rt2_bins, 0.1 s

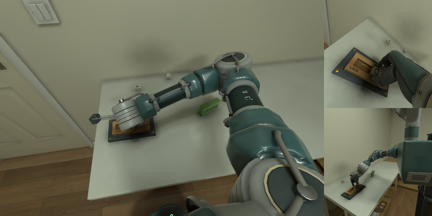R 477 -99 48, 0 -1 -100, 93 -36 0, 14, tips 15 25 124, 15 63 126, 6 45 63, -10 42 56, -22 41 51. Base. Head -29 52. Camera 119 -40 578, 54 -30 -79, -49 -87 0

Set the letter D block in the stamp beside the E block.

0 128 128 128 128 128 128 255 127 122 130 127 133 130 128 128 128 128 128 128 128 128 128 128 128 128 128 128
